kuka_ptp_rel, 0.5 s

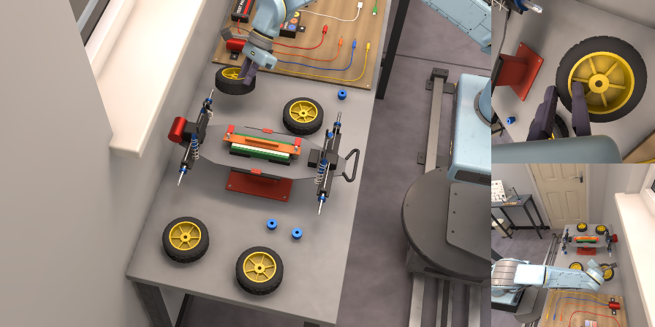R joints 10 55 21 71 24 48 104, 753 136 109, 29 64 -71, 68 -66 -32, 20. Torso joints 495. Base. Camera 463 1164 1301, 15 -53 -83, -97 -25 -2

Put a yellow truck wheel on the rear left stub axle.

PTP_REL {A1 6.00, A2 5.94, A3 8.98, A4 -2.42, A5 20.81, A6 2.32, A7 8.70}
GRIP(10.9)
